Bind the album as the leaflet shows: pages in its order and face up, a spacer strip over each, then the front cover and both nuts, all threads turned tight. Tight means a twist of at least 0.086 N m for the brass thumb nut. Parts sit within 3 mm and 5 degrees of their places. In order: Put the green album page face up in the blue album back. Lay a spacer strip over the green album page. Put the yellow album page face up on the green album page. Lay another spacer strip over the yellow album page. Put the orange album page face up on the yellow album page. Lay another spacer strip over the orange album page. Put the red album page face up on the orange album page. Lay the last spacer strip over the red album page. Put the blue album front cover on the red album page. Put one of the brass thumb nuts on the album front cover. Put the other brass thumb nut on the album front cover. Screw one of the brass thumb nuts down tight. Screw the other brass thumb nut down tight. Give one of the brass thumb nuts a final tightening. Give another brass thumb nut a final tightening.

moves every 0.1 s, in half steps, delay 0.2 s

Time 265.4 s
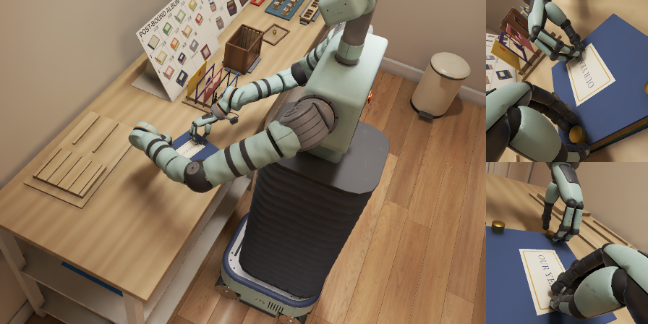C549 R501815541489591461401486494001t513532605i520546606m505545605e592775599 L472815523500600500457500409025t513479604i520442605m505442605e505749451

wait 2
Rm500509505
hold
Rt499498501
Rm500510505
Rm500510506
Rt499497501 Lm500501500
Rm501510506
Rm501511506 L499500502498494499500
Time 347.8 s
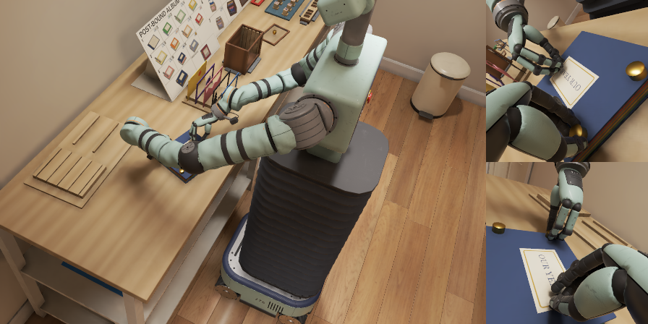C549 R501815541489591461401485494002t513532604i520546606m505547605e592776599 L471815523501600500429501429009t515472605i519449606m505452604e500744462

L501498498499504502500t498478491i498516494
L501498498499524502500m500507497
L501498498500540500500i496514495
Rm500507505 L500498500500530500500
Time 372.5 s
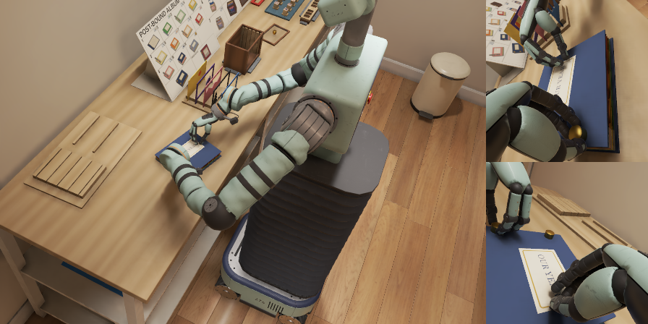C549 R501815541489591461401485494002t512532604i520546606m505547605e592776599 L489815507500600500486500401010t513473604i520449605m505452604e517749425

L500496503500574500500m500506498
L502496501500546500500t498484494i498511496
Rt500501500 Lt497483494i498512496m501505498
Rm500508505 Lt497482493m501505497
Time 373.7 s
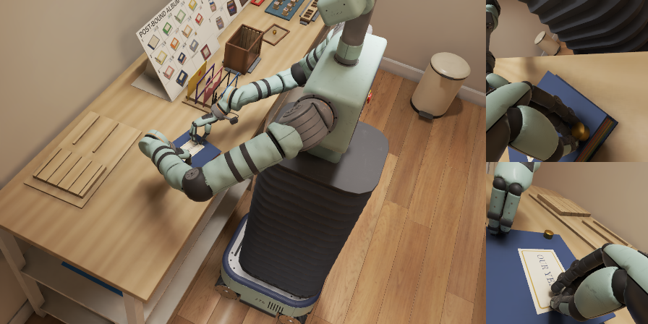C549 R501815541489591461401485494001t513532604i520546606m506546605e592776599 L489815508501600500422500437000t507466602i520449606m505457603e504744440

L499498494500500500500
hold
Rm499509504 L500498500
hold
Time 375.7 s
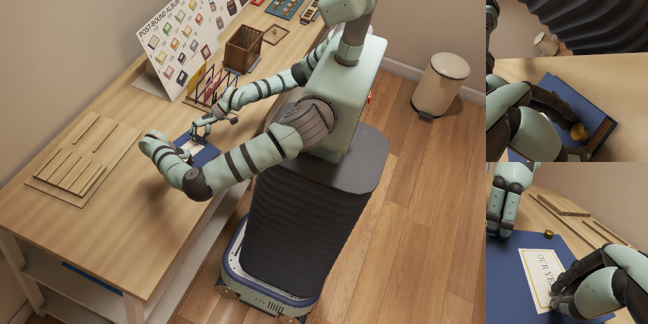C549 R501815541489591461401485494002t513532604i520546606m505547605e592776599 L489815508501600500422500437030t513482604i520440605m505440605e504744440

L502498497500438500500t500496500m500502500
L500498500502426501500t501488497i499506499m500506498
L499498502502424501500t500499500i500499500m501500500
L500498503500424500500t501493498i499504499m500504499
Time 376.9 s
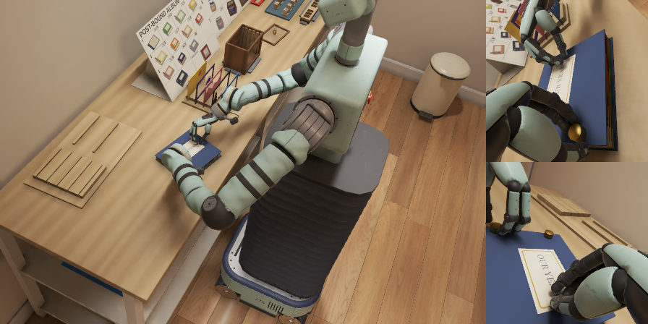C549 R501815541489591461401485494002t513532604i520546606m505547605e592776599 L489815507500600500498500400023t512478604i520442605m505443605e518748422

L501500506t500496500i500506500m500505500
hold
Lt500496500i500506500m500505500
Lt500497500i500506500m500505500
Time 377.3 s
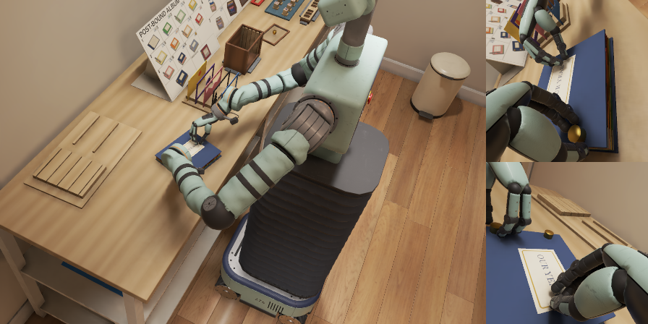C549 R501815541489591461401485494002t513532604i520546606m505547605e592776599 L490815507500600500498500400020t512477604i520445606m505444605e517749423

Lt500501500i499501500m500505500
Lm500505500
Lt501495499i499505499m500502499
Lt501486496i499510497m500505497
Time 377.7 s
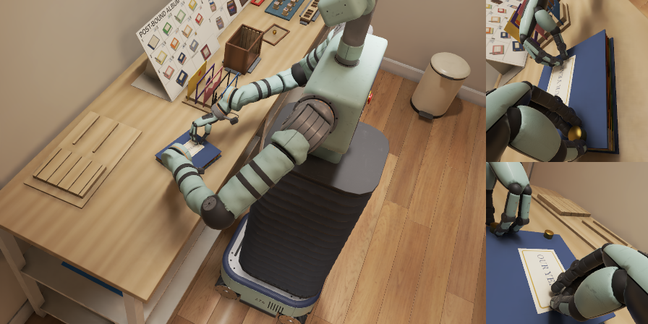C549 R501815541489591461401485494002t513532604i520546606m505547605e592776599 L490815507500600500498500400013t512475604i520449606m505450606e517749423

Lt502479493i498513496m499508495
Lt502484495i498510496m499507496
Lt502485495
L499500502500506500500m500506497
L497500500500532500500
L498500499500562500500
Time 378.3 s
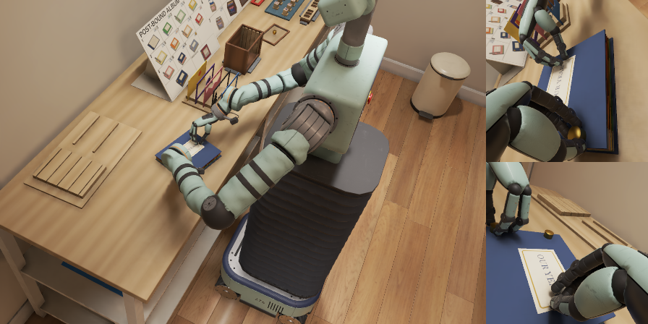C549 R501815541489591461401485494002t513532604i520546606m505547605e592776599 L490815507500600500497500400010t512473604i521451606m504451605e517749423

L499500502500574500500t501483494i498511496m500507497
L499500502498572499500t500481493i497513496
L500498500498546499500t499480492i497513495m500507497
Lt497480492
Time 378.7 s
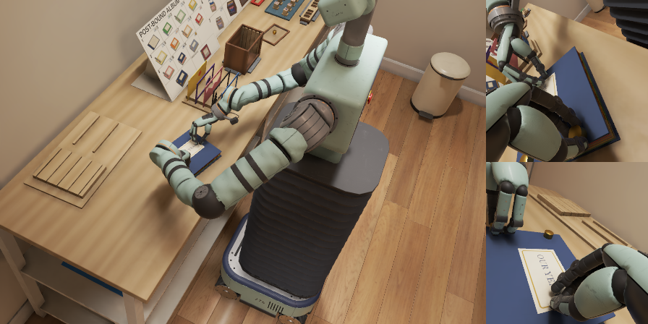C549 R501815541489591461401485494001t513532604i520546606m505547605e592776599 L489815507500600501448501414009t516472604i520450606m505453604e509745431

hold
Lt495480492i498515494m500506497
L500498500500500500500
hold
hold
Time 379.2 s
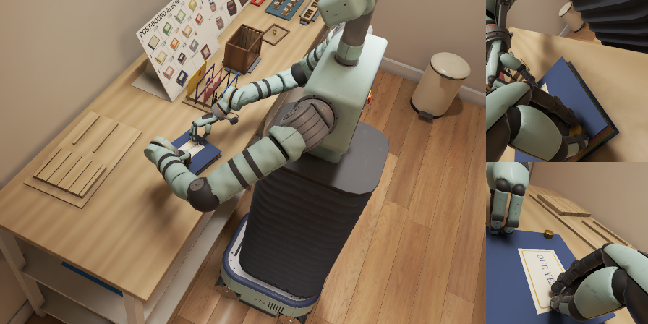C549 R501815541489591461401485494001t513532604i520546606m505547605e592776599 L489815508500600501443501418008t517472604i520449606m505453604e508745433

Lt494480492m500505497
L500498500500500500500
hold
Lt493480491
Rm500509504
Lt495482493i498514495
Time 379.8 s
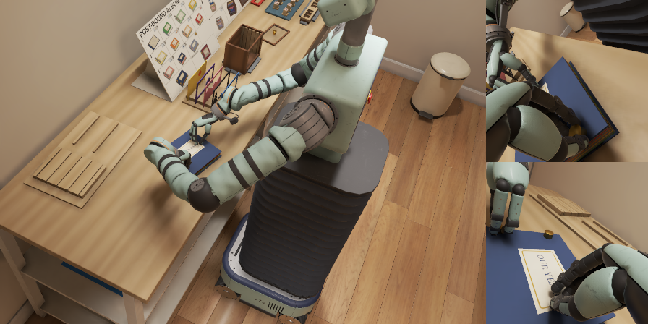C549 R501815541489591461401485494001t513532604i520546606m505547605e592776599 L489815507501600501443501418008t516472604i520449606m504453604e508745433

Lt497491497i499507498m500503499
Lt501500500i499500500m500501500
Rt500499500 Lt501501500i499499500m500499500
Lt501502500i500498500m500498500
Lt500502500i500498500m500497500
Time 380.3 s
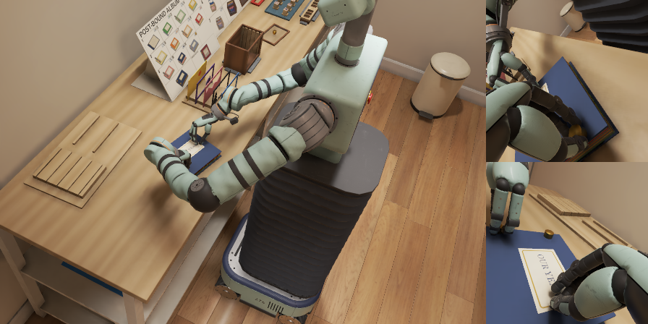C549 R501815541489591461401485494002t513533604i520546606m505547605e592776599 L489815507501600501443501418010t516473604i520449606m504452605e508745433

Lt499503500i500497500m500496500
Lt498505500i500494499m500492500
Lt497504500i500494499m501492500
L500498503t497502500i500496499m501495500
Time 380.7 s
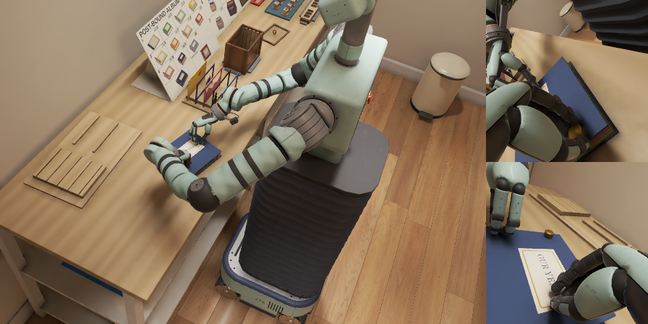C549 R501815541489591461401485494002t513532604i520546606m505547605e592776599 L489815507500600501443501418016t516476604i520446606m504449605e508745433

Li500499500
Rm499508505 Li500501500
hold
hold
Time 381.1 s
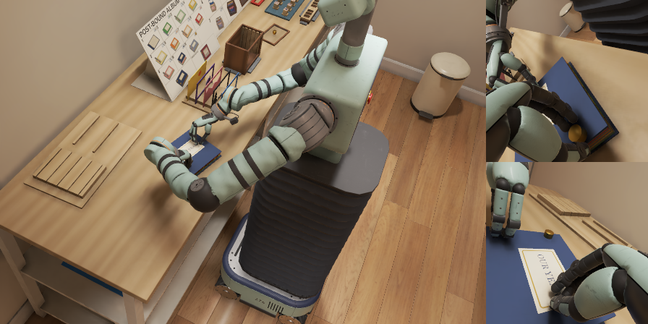C549 R501815541489591461401485494002t512532604i520546606m505547605e592776599 L489815507500600501443501418024t513479604i520442605m505442605e508745433

R502490504t500496500i500504500m499512505 L500474500497500500500t500504500i500497500m500496500
R505464504t500497500i500503500m500512505 L502448497
R515442504t500492500i500508500m500513501 L509436489t500509500i500492500m500492500
R530432508t500498500i500502500m501496497 L515432477t500503500i500498500m500498500
R543432510t500494500i500506500m501498496 L524432463t500507500i500494500m500494500
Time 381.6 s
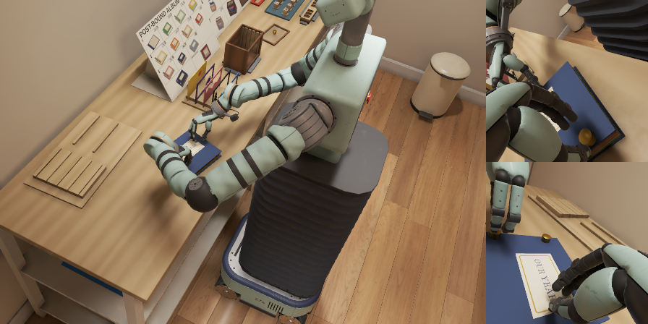C549 R502809542490592461401487494013t512528604i520550606m505559610e592775601 L489807506500600500443500418032t513483604i520438605m505438605e508740429

R551434512t500499500i500502500m500494497 L527436455t500502500i500498500m500498500
R555436514t500493500i500507500m500503498 L527438455t500507500i500493500m500493500
R552438515t500498500i500502500m500500499 L524438455t500502500i500498500m500498500
R546446512t500493500i500507499m500506499 L520446460t500507500i500494500m500493500
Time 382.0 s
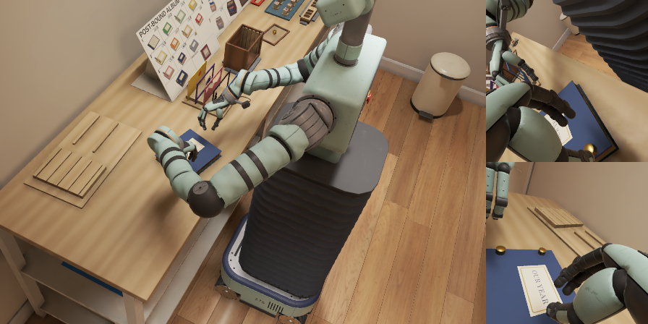C549 R513794544489592461401486495018t512524604i520555606m505555606e599775606 L494792497499600500443500418042t513488604i520433605m505433605e511729417

R539456512t500489500i500510500m500510500 L518456466t500510500i500490500m500490500
R522474507t500484500i500515500m500516500 L512474481t500512500i500488500m500489500
R509490502t500482500i500518500m500518500 Lm500492500
Rt501485500i500515500m500515500
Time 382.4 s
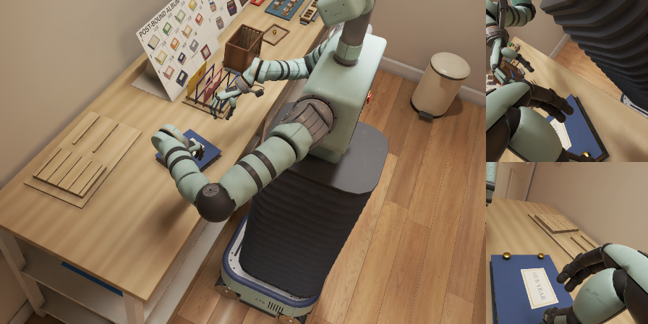C549 R520785546490592461401486494040t512513605i520566606m505565605e602774609 L498783490500600500443500418062t513498604i520423606m505423605e515721410

Li500499500
hold
Rt500498500
R504496501 L504496501
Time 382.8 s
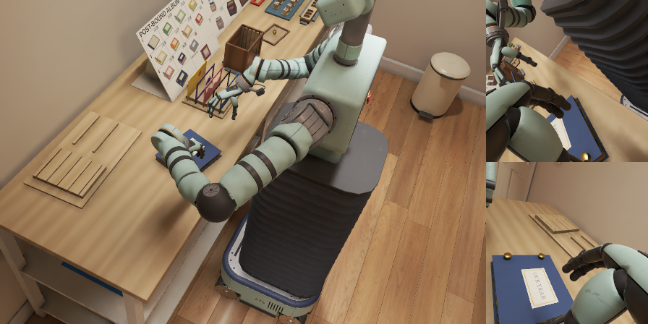C549 R520785546490592461401487494069t513499605i520580606m505580605e602774609 L497783490500600500443500418070t513502604i520419605m505420605e515721411

L506496499
hold
hold
hold
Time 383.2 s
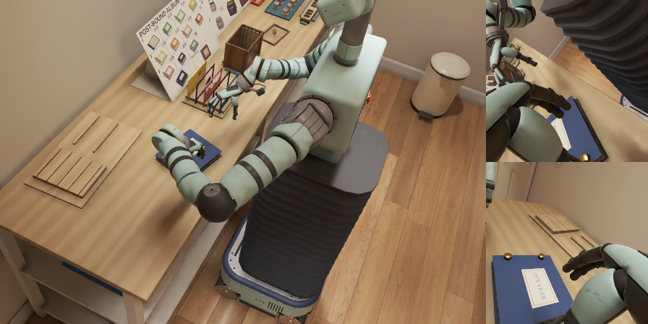C549 R520785546490592461401487494070t513498605i520580606m505580605e602774609 L498783490500600500443500418070t513502604i520419605m505420605e515721410

hold
hold
hold
hold
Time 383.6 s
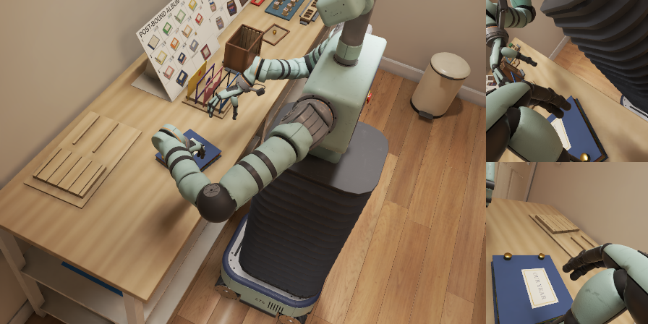C549 R520785546490592461401487494070t513498605i520580606m505580605e602774609 L498783490500600500443500418070t513502604i520419605m505420605e515721410

hold
hold
hold
hold
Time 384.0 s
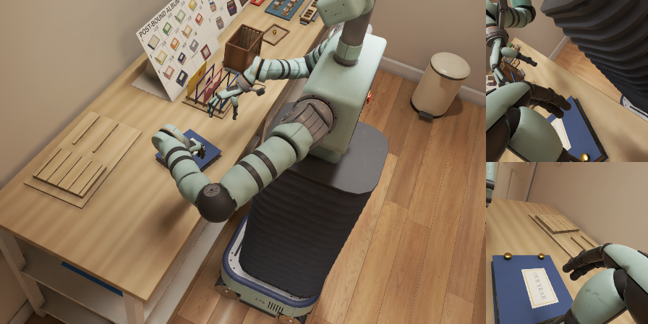C549 R520785546490592461401487494070t513498605i520580606m505580605e602774609 L498783490500600500443500418070t513502604i520419605m505420605e515721410

done
